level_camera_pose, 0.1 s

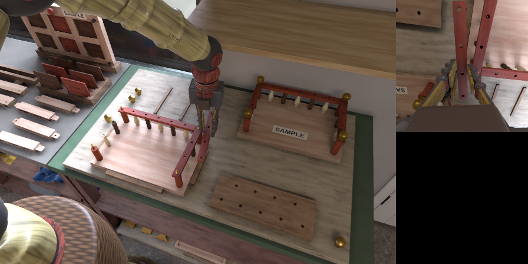R 0 671 566, 0 100 0, -98 0 20, 21. Camera 1623, -4 77 63, 100 5 0
R500668391500600500402500520021

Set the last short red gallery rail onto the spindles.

R495665392500600500400500504010
